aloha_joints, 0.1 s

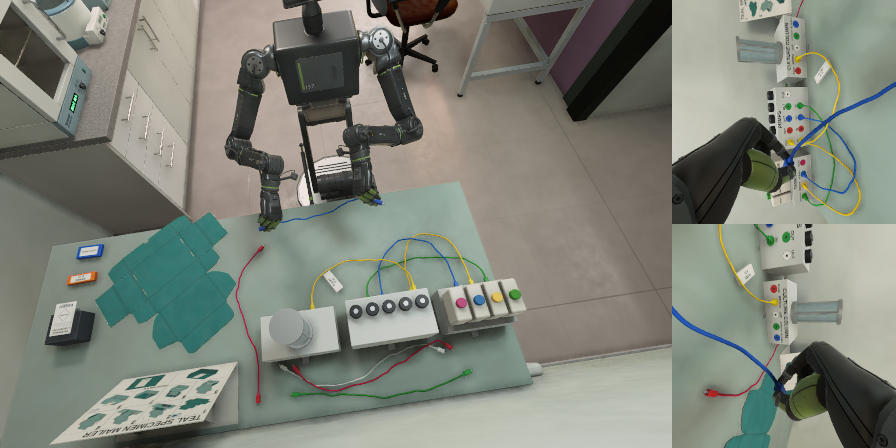R joints 34 30 -30 109 1 -87 -9, 567 -283 181, 27 -64 -72, 92 39 0, 2, tips 14 35 123, 16 58 125, 7 45 63, -10 43 56, -22 42 51. L joints 50 16 -47 108 3 -97 -7, 561 116 235, 41 58 -71, -81 59 2, 1, tips 16 -37 125, 16 -60 126, 7 -45 63, -10 -43 56, -22 -42 50. Torso joints 461. Base. Camera 1067 -24 1175, -42 -1 -91, 14 99 -7
[0.866, 0.283, -0.814, 1.891, 0.056, -1.699, -0.124, 0.01, 0.016, -0.037, 0.125, 0.016, -0.060, 0.126, 0.007, -0.045, 0.063, -0.010, -0.043, 0.056, -0.022, -0.042, 0.050, 0.597, 0.516, -0.515, 1.898, 0.019, -1.510, -0.155, 0.02, 0.014, 0.035, 0.123, 0.016, 0.058, 0.125, 0.007, 0.045, 0.063, -0.010, 0.043, 0.056, -0.022, 0.042, 0.051, 0.461, 0.000, 0.000, 0.000]

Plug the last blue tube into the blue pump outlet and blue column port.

[0.867, 0.284, -0.813, 1.894, 0.057, -1.702, -0.124, 0.00, 0.017, -0.050, 0.121, 0.018, -0.046, 0.121, 0.007, -0.045, 0.063, -0.011, -0.043, 0.056, -0.021, -0.042, 0.051, 0.598, 0.515, -0.515, 1.899, 0.019, -1.512, -0.154, 0.00, 0.016, 0.044, 0.120, 0.018, 0.049, 0.121, 0.006, 0.045, 0.063, -0.010, 0.043, 0.055, -0.022, 0.042, 0.051, 0.461, 0.000, 0.000, 0.000]
